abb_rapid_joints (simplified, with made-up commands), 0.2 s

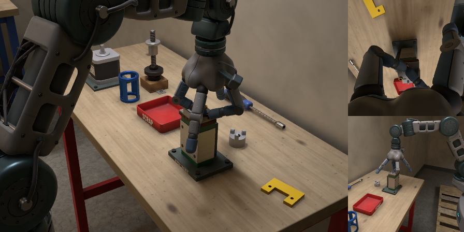R joints 45 -61 28 78 0 74 -114, 600 -2 939, 0 0 -100, -63 78 0, 3, tips 0 -11 128, 111 0 148, 0 11 128, -116 0 145. Torso joints 519. Camera 147 -635 1396, 44 75 -50, 86 -51 -1
MoveAbsJ [45.4,-60.6,28.0,78.2,-0.5,74.0,-113.5], v10, fine, tool0;
g_MoveTo 2.8;
Set_thumb [0.0,-10.8,128.1];
Set_index [110.7,0.0,148.2];
Set_middle [0.0,11.1,128.1];
Set_ring [-116.2,0.0,144.8];
Set_torso [519.3];

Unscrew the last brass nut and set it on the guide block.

MoveAbsJ [44.8,-60.0,27.4,79.1,0.0,73.4,-105.5], v20, fine, tool0;
g_MoveTo 4.9;
Set_thumb [0.0,-13.3,128.1];
Set_index [112.5,0.0,147.5];
Set_middle [0.0,13.6,128.1];
Set_ring [-116.3,0.0,145.2];
